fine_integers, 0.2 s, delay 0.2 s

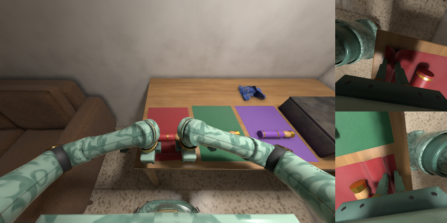R 344 -76 13, -1 0 -100, -100 0 1, 17. L 340 71 13, 1 0 -100, 100 -1 1, 22. Base. Head 0 50. Camera 168 0 527, 64 0 -77, 0 -100 0
34403,-7618,1320,22158,-22208,-85,1702,34008,7052,1327,22354,22043,114,2206,0,0,0,-13,8722

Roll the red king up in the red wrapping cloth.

34494,-7607,1179,22112,-22167,-1,1099,34013,7079,1194,22261,22132,80,1616,-4,-7,1,-36,8723
